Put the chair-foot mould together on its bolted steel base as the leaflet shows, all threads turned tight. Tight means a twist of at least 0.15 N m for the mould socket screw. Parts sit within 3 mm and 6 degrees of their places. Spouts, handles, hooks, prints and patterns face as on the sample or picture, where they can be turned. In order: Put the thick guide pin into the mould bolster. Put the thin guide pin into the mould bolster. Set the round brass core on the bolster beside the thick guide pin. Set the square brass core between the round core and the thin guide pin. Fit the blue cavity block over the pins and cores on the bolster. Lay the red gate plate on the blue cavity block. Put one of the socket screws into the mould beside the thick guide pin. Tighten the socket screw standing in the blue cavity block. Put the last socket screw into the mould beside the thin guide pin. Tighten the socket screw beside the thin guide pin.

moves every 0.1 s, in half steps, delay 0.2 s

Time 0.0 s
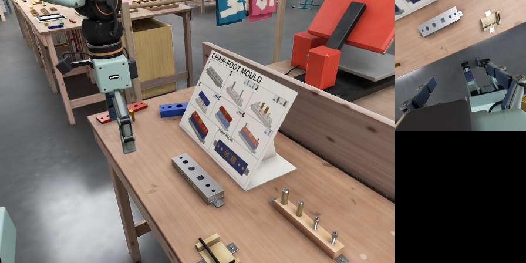C532 R456593400500600500539500408138e399495339

hold
B501501501
B504505502
B507511504
B511517506
B514522508
B517525509
B520529511
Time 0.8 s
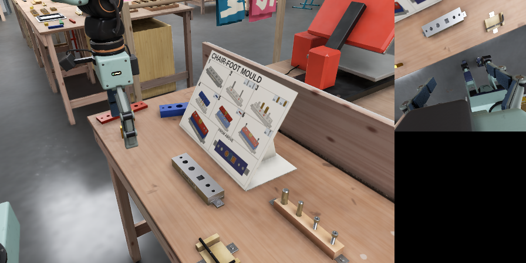C532 R456593406500600501540501408138e400495344

B522533513
B523534513
B524536513
B524536514
B524536514
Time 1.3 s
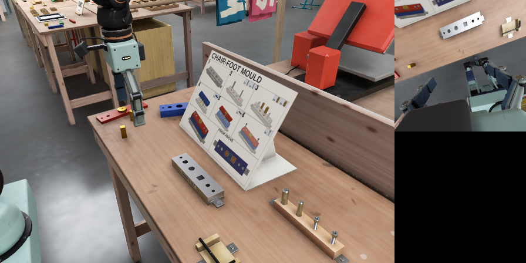C532 R456593431500600500545500411138e404495369

B523534513
B521532512
B519529511
B517526510
B515522508
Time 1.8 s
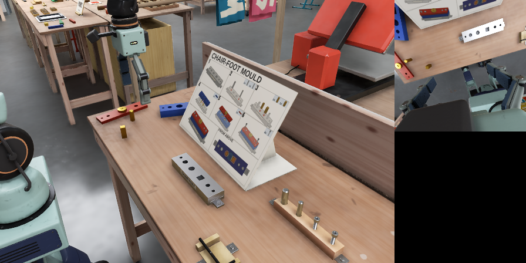C532 R454593457500600500549500413138e406495392

B511517506
B508511504
B504506502
hold
hold
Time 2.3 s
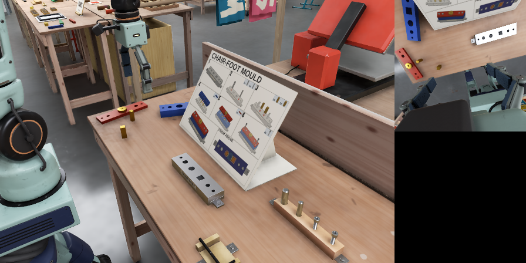C532 R453593470500600500551500414138e406495403

hold
hold
hold
hold
R510482493500504500460
R525466482500510500460
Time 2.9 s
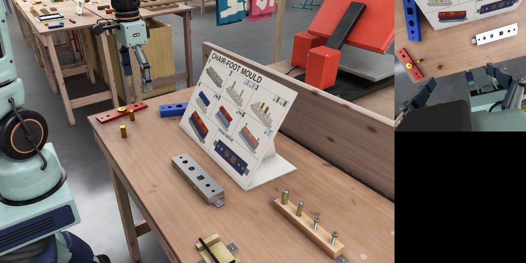C532 R453593470500600500551500414138e406495402

R551470463500518500460
R576484446500522500460
R588498437500522500460
R590508434499522499460
R590512434499524499460
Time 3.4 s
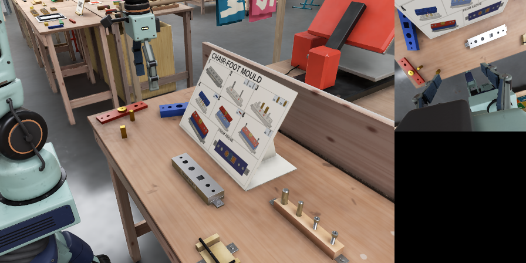C532 R466587461500600501539501408099e407495401

R589512436499524499460
R587510434499520499469
R590510434499520499500
R590510434499520499500
R590510434499518499500
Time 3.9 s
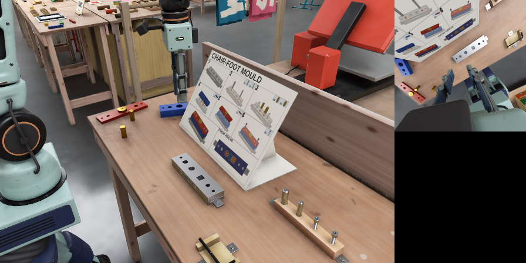C532 R491590443499600500519501402032e417497407

R590508434500518497500
R589510433500518497500
R589512433499520499500
R589516436500520500500
R586524438501518499500
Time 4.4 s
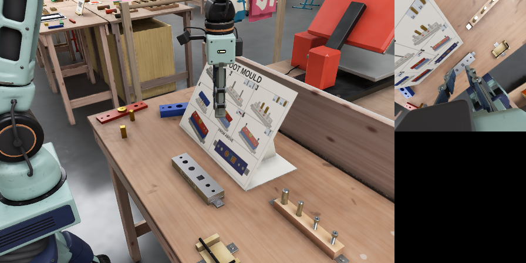C532 R516592425499600500500500400032e435503412

R583534439500518497500
R578546441499516499500
R572560447499514499500
R561576456500512497500e562552501
R549588466500510497500
